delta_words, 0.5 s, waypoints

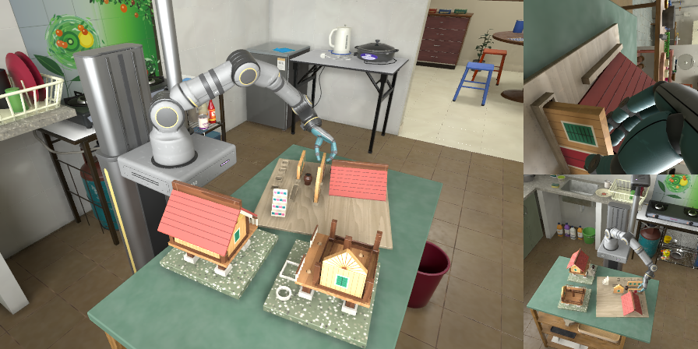R 222 578 1051, -15 80 -58, 97 0 -26, 20, tips 13 23 104, 18 55 105, 3 56 105. Base. Camera 641, 0 52 85, 100 1 0

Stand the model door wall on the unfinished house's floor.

R left 1 down 2 near 2 close 1t500500501i499500500m500500500 B500500500
